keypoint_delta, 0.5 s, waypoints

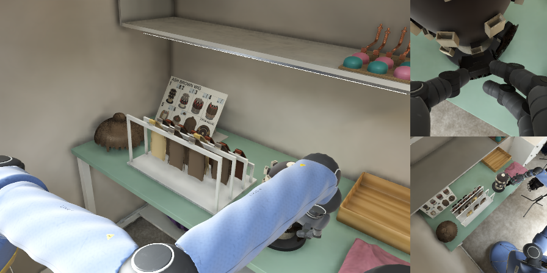R 313 695 735, 3 85 52, 96 12 -26, 21, tips 0 -23 176, 15 23 179, -15 17 177. Base. Camera 850, 2 47 88, 100 -5 0

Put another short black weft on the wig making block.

R502501524503501498494500500t500502499i500496499m500501500 B500500500
